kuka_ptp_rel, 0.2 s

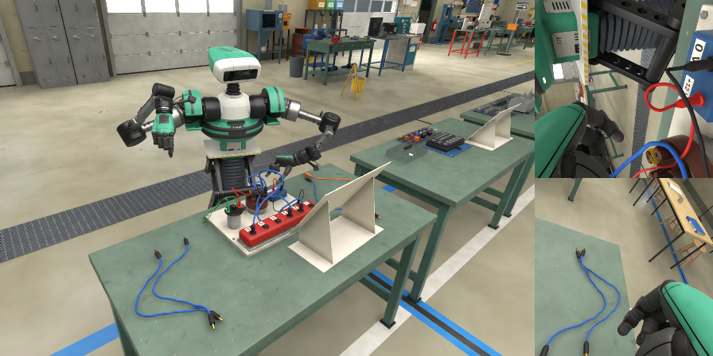R joints 66 64 -22 115 65 -105 39, 467 -324 391, 1 1 -100, 99 -14 1, 16, tips 15 25 124, 16 68 125, 6 44 74, -10 40 66, -21 39 60. L joints 60 66 -67 112 132 -74 -149, 363 112 168, 25 -73 -64, 96 29 4, 47, tips 15 -4 124, 15 -89 125, 7 -44 74, -10 -40 66, -21 -39 60. Torso joints 284. Base. Camera 1649 -332 917, -83 27 -48, 29 96 4

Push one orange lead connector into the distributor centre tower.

R: GRIP(15.1)
L: PTP_REL {A1 -0.02, A2 0.88, A3 0.34, A4 0.74, A5 0.42, A6 -0.17, A7 0.06}
L: GRIP(46.5)
